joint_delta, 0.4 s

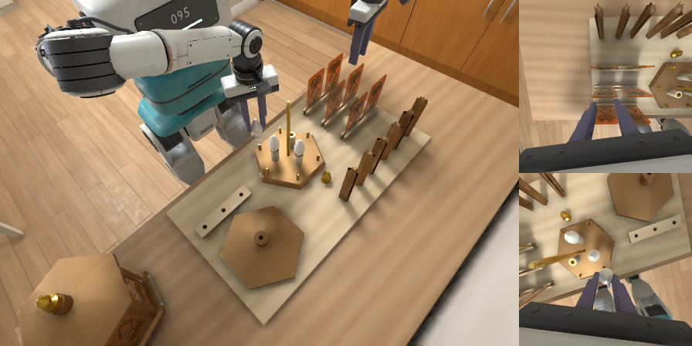R joints 115 3 -109 107 -70 67 121, 323 40 167, 0 -1 -100, -42 -91 1, 31. L joints 109 82 -100 114 96 -98 -138, 373 405 211, 0 0 -100, 18 -98 0, 40. Torso joints 367. Base. Camera 763 -265 781, -43 29 -85, 66 75 -8

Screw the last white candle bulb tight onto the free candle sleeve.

R439375531294504554275496 L500501500500500500500500 B500500500
